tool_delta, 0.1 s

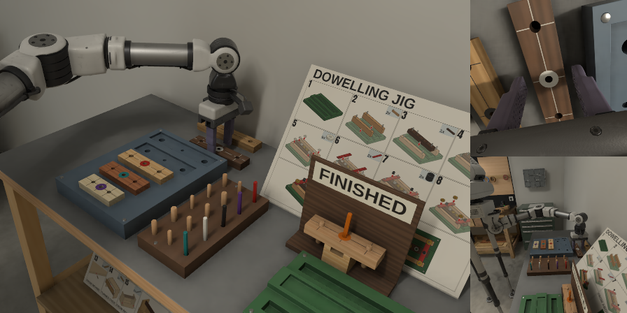R -8 566 937, -1 100 -1, -61 -1 -79, 52. Base. Camera 571, 3 54 84, 100 -5 0

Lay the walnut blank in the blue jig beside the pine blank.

R499500512 B500500500
